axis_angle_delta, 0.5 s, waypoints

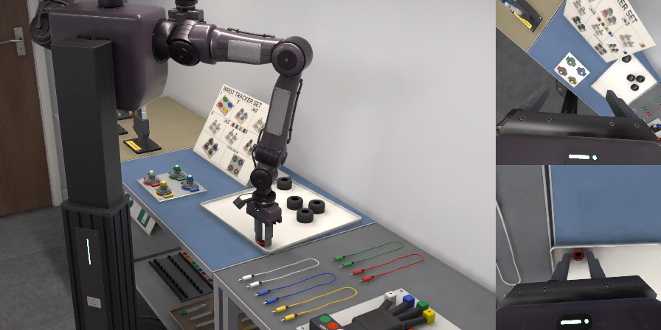R 67 -455 22, 0 0 -100, 54 84 0, 34. L 439 -49 502, 0 0 -100, 0 -100 0, 110. Base. Camera -1547 -992 971, 87 32 -38, 34 -94 0

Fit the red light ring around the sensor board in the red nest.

right position: 0.0 0.0 -0.1; gripper: 0.0
left position: 0.0 0.0 0.0; rotation: 0.97 -0.24 -0.09 0.1
base: 0.0 0.0 0.0
